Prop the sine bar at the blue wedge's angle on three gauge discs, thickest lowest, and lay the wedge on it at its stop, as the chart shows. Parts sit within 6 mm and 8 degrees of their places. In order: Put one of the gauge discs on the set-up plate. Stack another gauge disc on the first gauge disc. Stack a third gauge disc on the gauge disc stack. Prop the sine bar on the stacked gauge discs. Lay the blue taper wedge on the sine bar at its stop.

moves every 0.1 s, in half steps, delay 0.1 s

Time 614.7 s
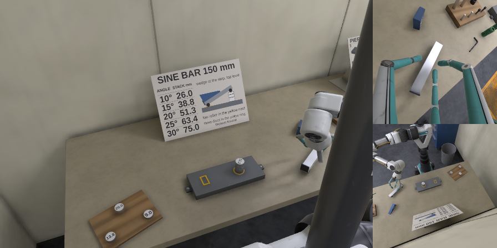C539 R615693445539581544575500434039t500453700i513508699m486508699e666621375

R502512498
R504528497
R505544495
R503548495e500506502
R499540496
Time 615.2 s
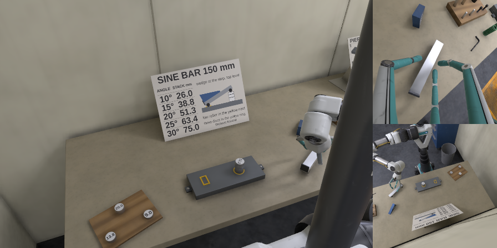C539 R616697444539581544575500434039t500453700i513508699m486508699e666622375

R497528496
R498516498
hold
hold
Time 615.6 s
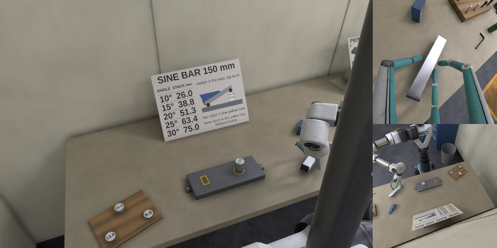C539 R616703444539581544575500434039t500453700i513508699m486508699e665622376

hold
hold
Rt500505500i496497500m504498500
hold
Rt500505500i496498500m504498500
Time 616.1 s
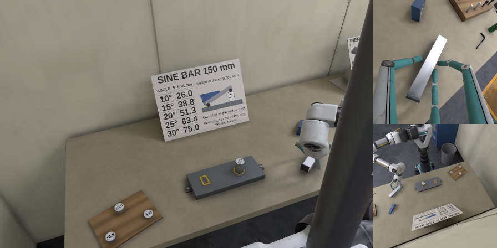C539 R616703444539581544575500434034t500456700i511506699m488507699e665622376

Rt500505500i496498500m504497500
Rt500505500i496498500
Rt500505500i496498500m504497500
Rt500505500i496497500m504498500
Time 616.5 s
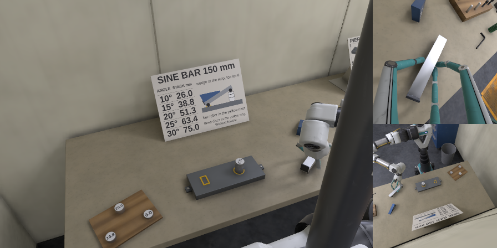C539 R616703444539581544575500434022t500463700i506504700m493504699e665622376

Rt500501500i496497500m500499500
Rt500512497i486491493m514492493
Rt500525493i472483483m528483484
Rt500535489i462477475m538478476
hold
Rt500534490m538478477
hold
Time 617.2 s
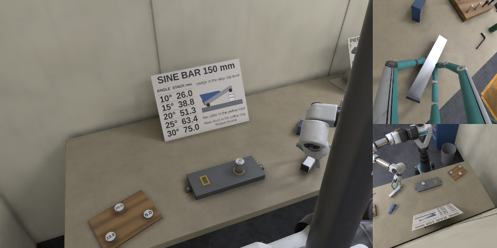C539 R616704445539581544575500434015t500466699i503503699m496503698e665622376

hold
R497478494
R493460495500502500500
R475432493499504504500
R448412491497508506500
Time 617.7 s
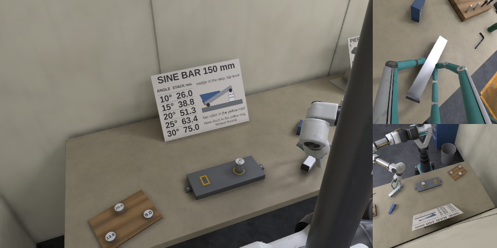C539 R616701444539581543575499433016t500467699i502503699m495503699e665622376

R415404481493512509500e457452552
R388412477491516509500e434438576
R371428473491520509500e415436588
R363442472495522509500e401436590
